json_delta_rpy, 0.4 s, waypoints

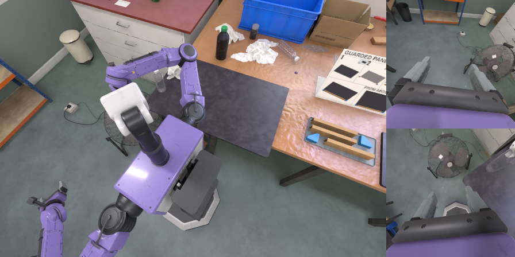R 451 -203 1098, 39 -15 -91, -34 -94 0, 70. L 519 377 904, 82 -14 -56, -16 -99 0, 94. Base. Camera -169 90 1823, 26 -36 -90, -85 -52 -4

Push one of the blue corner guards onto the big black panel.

{"right": {"position": {"x": -1.0, "y": 0.1, "z": 0.6}, "rotation": {"roll": 0.0, "pitch": -0.1, "yaw": 0.0}}, "left": {"position": {"x": -0.9, "y": 0.0, "z": 0.7}, "rotation": {"roll": 0.0, "pitch": -0.1, "yaw": 0.0}}, "base": {"forward": -125.2, "left": 0.0, "turn_left": 0.0}}
